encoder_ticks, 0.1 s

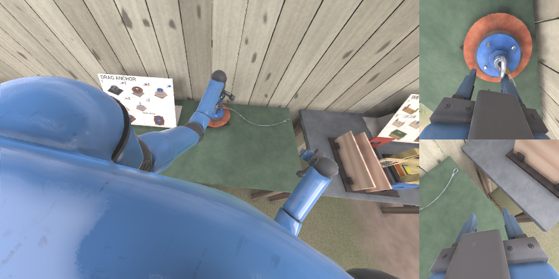R joints 9 1 114 0 -75 0, 565 -293 157, 64 -10 -76, -15 -99 0, 59. L joints 6 35 70 0 -105 74, 635 274 136, 0 0 -100, 99 -17 0, 57. Torso joints 774. Base. Camera 87 31 831, 41 22 -88, 47 -88 0
2154,2059,3346,2052,1198,2044,59,2115,2451,2839,2045,857,2893,57,774,0,0,2048

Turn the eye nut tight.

2153,2056,3351,2052,1197,2044,59,2125,2414,2902,2046,831,2897,56,774,0,0,2048
